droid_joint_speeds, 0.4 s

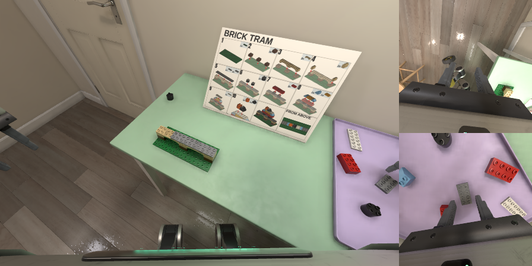R joints 72 105 -92 98 -88 70 -126, 261 -570 59, 0 0 -100, 88 48 0, 46. L joints 67 101 -63 128 96 -91 89, 280 399 171, 0 0 -100, 88 -48 0, 46. Torso joints 355. Base. Head -1 53. Camera 114 -1 460, 61 -1 -80, -1 -100 0

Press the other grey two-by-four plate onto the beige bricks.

[-0.04, -0.03, -0.08, -0.04, 0.00, -0.12, -0.01, 0.59, 0.00, 0.00, 0.00, 0.00, 0.00, 0.00, 0.00, 0.58, 0.000, 0.000, 0.000, 0.000, 0.00, 0.00]
